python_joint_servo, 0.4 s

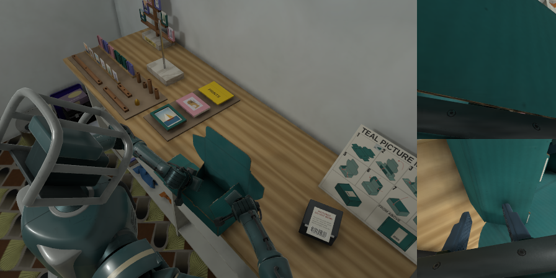R joints 101 52 -118 117 74 -37 70, 474 -130 964, 38 43 -82, -13 90 42, 48. L joints 56 27 -85 112 22 -97 99, 462 99 876, 57 19 -80, -32 95 0, 3. Torso joints 429. Base. Camera 10 -520 1941, 44 53 -73, 77 -64 0
right.servo_j([1.769, 0.910, -2.052, 2.041, 1.286, -0.647, 1.223])
right.gripper.move(0.048)
left.servo_j([0.981, 0.478, -1.480, 1.947, 0.376, -1.701, 1.724])
left.gripper.move(0.003)
torso.move(0.429)
base.move(0.000, 0.000, 0.000)

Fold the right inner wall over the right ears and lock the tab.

right.servo_j([1.748, 0.648, -2.073, 2.049, 0.977, -0.969, 1.602])
right.gripper.move(0.063)
left.servo_j([0.975, 0.482, -1.492, 1.947, 0.357, -1.679, 1.726])
left.gripper.move(0.004)
torso.move(0.428)
